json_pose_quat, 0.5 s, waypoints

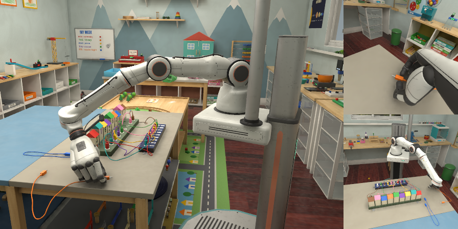R 427 487 759, -29 -26 -92, -67 74 1, 7, tips 25 46 155, 25 87 157, 9 62 106, -14 57 94, -30 56 85. Base. Camera -274 1303 1338, 43 -86 -28, -89 -45 2
{"arm": {"position": [0.427, 0.487, 0.759], "rotation": [0.186, 0.351, -0.915, 0.068], "gripper": 0.007, "thumb": [0.025, 0.046, 0.155], "index": [0.025, 0.087, 0.157], "middle": [0.009, 0.062, 0.106], "ring": [-0.014, 0.057, 0.094], "little": [-0.030, 0.056, 0.085]}, "base": [0.000, 0.000, 0.000]}

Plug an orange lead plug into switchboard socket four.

{"arm": {"position": [0.429, 0.488, 0.757], "rotation": [0.185, 0.351, -0.915, 0.068], "gripper": 0.001, "thumb": [0.024, 0.050, 0.155], "index": [0.025, 0.082, 0.157], "ring": [-0.014, 0.057, 0.093]}}
